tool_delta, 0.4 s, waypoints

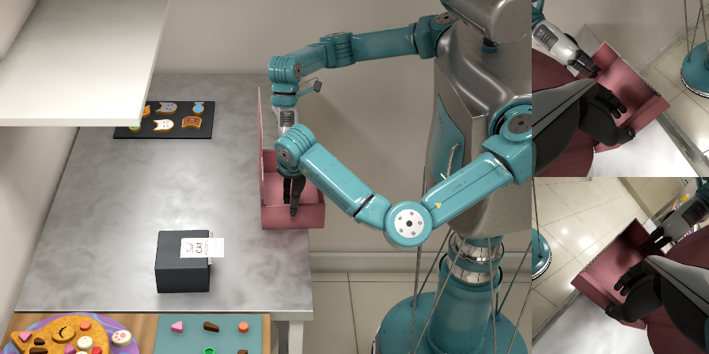R 57 1076 1505, -6 98 21, 3 21 -98, 29, tips 15 24 125, 21 69 125, 4 69 125. L 65 1076 1311, -5 98 -21, 5 -21 -98, 30, tips 15 -24 124, 21 -69 125, 4 -69 126. Base. Camera 2015, 0 60 80, 100 0 0

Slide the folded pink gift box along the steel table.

R500501500500500500497t500503499i500500500m500499500 L500500500500500500497t500496499i500500500m500500500 B505488517
